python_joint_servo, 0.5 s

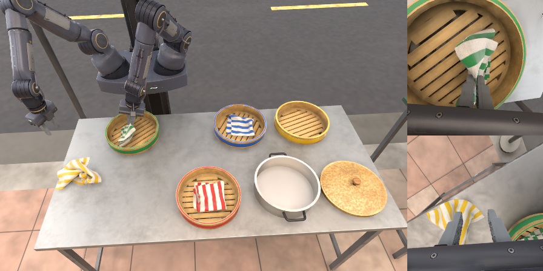R joints 25 30 6 100 149 -48 117, 442 -369 933, 0 0 -100, -90 45 0, 39. L joints -32 56 -4 115 8 10 22, 349 -59 845, -1 -31 -95, 0 -95 31, 4. Torso joints 565. Base. Camera 1288 251 1796, -65 3 -76, 7 100 -2
right.servo_j([0.440, 0.515, 0.112, 1.749, 2.605, -0.832, 2.043])
right.gripper.move(0.039)
left.servo_j([-0.562, 0.981, -0.066, 2.004, 0.147, 0.183, 0.376])
left.gripper.move(0.004)
torso.move(0.565)
base.move(0.000, 0.000, 0.000)

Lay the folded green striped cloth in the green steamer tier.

left.servo_j([-0.445, 1.041, -0.048, 2.033, 0.107, 0.090, 0.309])
left.gripper.move(0.006)
